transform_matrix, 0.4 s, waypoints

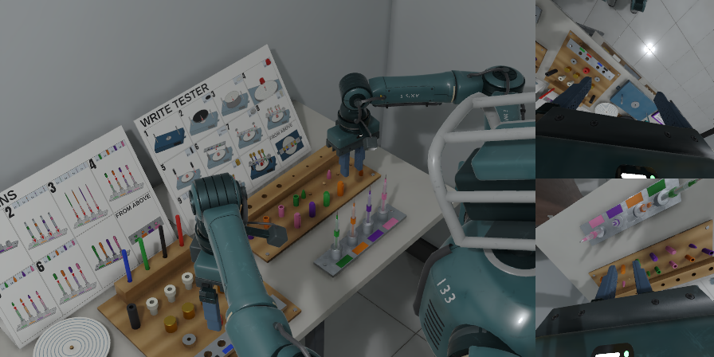R 358 -456 1003, 0 0 -100, 66 75 0, 28. L 452 110 1203, 0 0 -100, 0 100 0, 110. Base. Camera 144 819 2134, 23 -71 -67, -96 -27 -4
right matrix: -0.748 0.664 -0.001 0.358 0.664 0.748 0.002 -0.456 0.002 0.001 -1.000 1.003; gripper: 0.028
left matrix: -1.000 0.000 0.001 0.452 0.000 1.000 0.000 0.110 -0.001 0.000 -1.000 1.203; gripper: 0.110
base: 0.000 0.000 0.000

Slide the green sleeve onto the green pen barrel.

right matrix: -0.502 0.865 0.000 0.488 0.865 0.502 0.001 -0.454 0.000 0.001 -1.000 0.912
left matrix: -1.000 0.000 0.000 0.453 0.000 1.000 0.000 0.110 0.000 0.000 -1.000 1.203
